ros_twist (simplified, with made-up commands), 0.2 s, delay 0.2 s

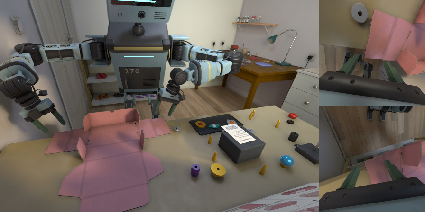R 479 -393 47, -6 34 -94, -16 93 34, 75. L 397 116 46, 7 -35 -94, 16 -92 35, 75. Base. Camera 1083 19 476, -86 10 -49, 10 99 2

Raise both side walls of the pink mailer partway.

right_twist: {linear: {x: -0.001, y: 0.000, z: -0.003}, angular: {x: 0.00, y: 0.00, z: 0.00}}
right_gripper: {position: 0.075}
left_twist: {linear: {x: 0.002, y: -0.002, z: -0.002}, angular: {x: 0.02, y: 0.00, z: 0.00}}
left_gripper: {position: 0.075}
cmd_vel: {linear: {x: 0.000, y: 0.000}, angular: {z: 0.00}}
